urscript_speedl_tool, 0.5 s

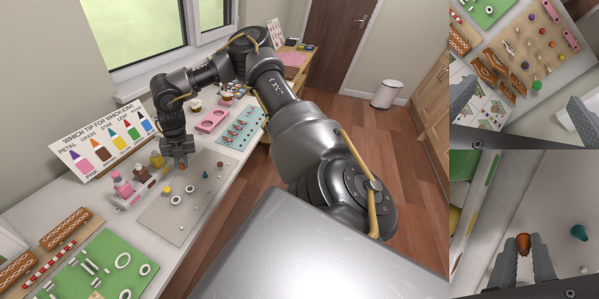R -157 497 470, 0 100 0, 98 0 20, 17. L -490 221 -111, 0 100 -1, 15 -1 -99, 110. Base. Camera 553, 0 67 75, 100 0 0

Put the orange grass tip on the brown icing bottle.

speedl(in_tool([-0.005, -0.198, -0.127, -0.01, 0.00, -0.47]), a=5) # right
rq_move(225) # right
speedl(in_tool([0.000, 0.000, 0.000, 0.00, 0.00, 0.00]), a=5) # left
rq_move(0) # left
set_base([0.000, 0.000, 0.000])
